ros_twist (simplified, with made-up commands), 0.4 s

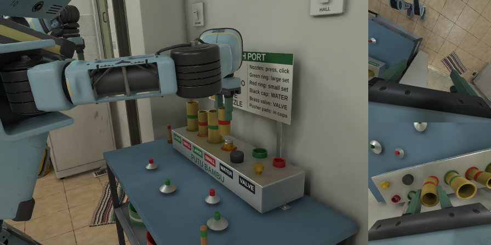R 561 -319 204, -1 0 -100, 24 97 0, 36. L 363 300 347, 0 1 -100, 0 100 1, 110. Base. Camera -90 -898 463, 61 73 -30, 75 -66 -7

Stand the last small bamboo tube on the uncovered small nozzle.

right_twist: {linear: {x: 0.044, y: 0.008, z: -0.022}, angular: {x: 0.00, y: 0.00, z: 0.00}}
right_gripper: {position: 0.026}
left_twist: {linear: {x: 0.000, y: 0.000, z: 0.000}, angular: {x: 0.00, y: 0.00, z: 0.00}}
left_gripper: {position: 0.110}
cmd_vel: {linear: {x: 0.000, y: 0.000}, angular: {z: 0.000}}
